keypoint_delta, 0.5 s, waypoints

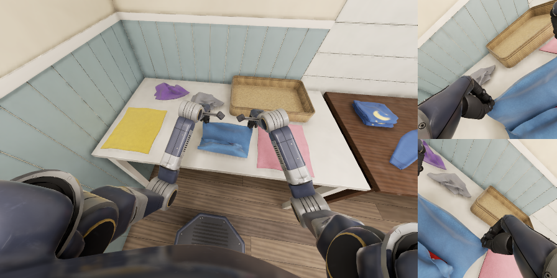R 207 532 451, -2 99 13, 10 -12 99, 0, tips 14 45 125, 22 50 126, 4 50 127, -13 47 122, -28 49 110. L -12 531 487, 6 99 12, -20 13 -97, 0, tips 13 -42 124, 22 -45 124, 4 -51 126, -13 -47 122, -28 -49 109. Base. Head 8 55. Camera 662, 0 82 57, 100 0 0

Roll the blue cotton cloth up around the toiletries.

R492488458500501500500500500t502520492i499488496m501492496r500500500l500500500 L492489459t504481493i497508496m501506497r500499500l500499500 E500500
